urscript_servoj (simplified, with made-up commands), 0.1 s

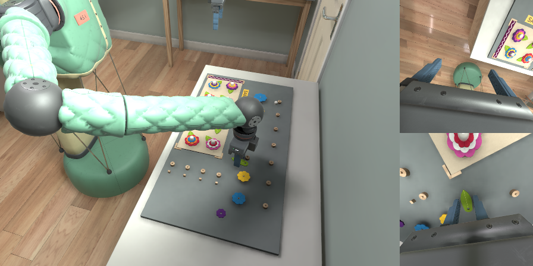R joints 99 53 -113 89 -84 74 -131, 850 -424 24, 0 0 -100, 28 96 0, 31. L joints 94 49 -84 118 -84 96 -110, 668 176 208, 0 0 -100, 0 -100 0, 110. Torso joints 581. Camera 839 -1006 739, -14 68 -72, 98 21 0
right: servoj([1.7340, 0.9329, -1.9808, 1.5478, -1.4665, 1.2859, -2.2821])
right: rq_move(184)
left: servoj([1.6399, 0.8616, -1.4663, 2.0675, -1.4647, 1.6833, -1.9269])
left: rq_move(0)
set_torso([0.581])

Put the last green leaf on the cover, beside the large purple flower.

right: servoj([1.7333, 0.9325, -1.9823, 1.5493, -1.4707, 1.2854, -2.2750])
